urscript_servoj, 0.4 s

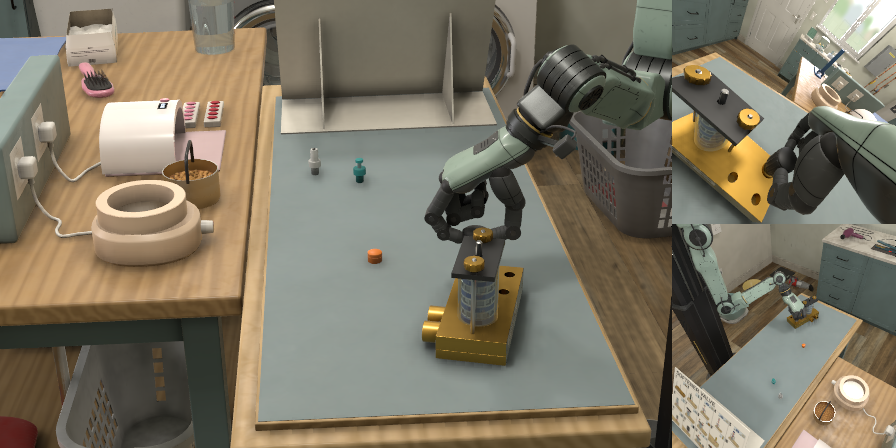R joints -37 -2 117 -31 -94 54, 475 181 95, -1 2 -100, 91 -42 -1, 17, tips 22 30 129, 23 80 131, 8 53 76, -14 51 68. Torso joints 793. Base. Camera 1059 1447 808, -26 -86 -44, -95 31 -3
servoj([-0.6505, -0.0410, 2.0392, -0.5455, -1.6447, 0.9483])
rq_move(216)
set_thumb([0.022, 0.030, 0.129])
set_index([0.023, 0.080, 0.131])
set_middle([0.008, 0.053, 0.076])
set_ring([-0.014, 0.051, 0.068])
set_torso([0.793])
set_base([0.000, 0.000, 0.0000])

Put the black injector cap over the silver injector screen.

servoj([-0.6508, -0.0488, 2.0175, -0.5448, -1.6187, 0.9639])
rq_move(250)
set_thumb([0.022, 0.035, 0.127])
set_index([0.024, 0.072, 0.128])
